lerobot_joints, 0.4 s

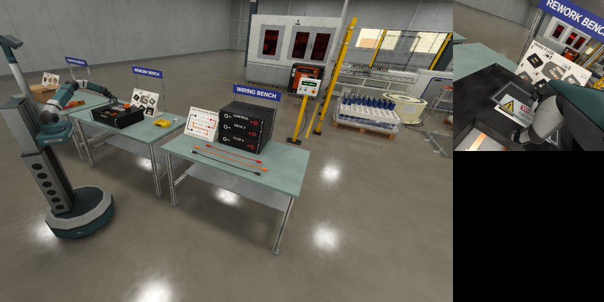R joints -55 51 65 23 23, 469 635 996, -14 21 -97, 80 60 1, 42, tips 15 8 125, 15 85 126, 6 43 74. Torso joints 651. Base. Camera 663 -1863 1804, 39 76 -53, 90 -42 6
{"j1.pos": -55.1, "j2.pos": 51.4, "j3.pos": 65.2, "j4.pos": 23.2, "j5.pos": 23.5, "grip.pos": 43, "thumb_x.pos": 15.2, "thumb_y.pos": 7.7, "thumb_z.pos": 124.5, "index_x.pos": 14.9, "index_y.pos": 85.4, "index_z.pos": 125.5, "middle_x.pos": 6.4, "middle_y.pos": 43.3, "middle_z.pos": 73.7, "t1.pos": 651.3, "forward.pos": 0.0, "left.pos": 0.0, "turn_left.pos": 0.0}

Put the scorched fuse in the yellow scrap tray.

{"j1.pos": -58.8, "j2.pos": 43.7, "j3.pos": 84.3, "j4.pos": 12.1, "j5.pos": 26.1, "grip.pos": 43, "thumb_x.pos": 15.1, "thumb_y.pos": 7.8, "thumb_z.pos": 124.6, "index_x.pos": 14.9, "index_y.pos": 86.0, "index_z.pos": 125.5, "middle_x.pos": 6.5, "middle_y.pos": 43.3, "middle_z.pos": 74.2, "t1.pos": 651.2, "forward.pos": 0.0, "left.pos": 0.0, "turn_left.pos": 0.0}
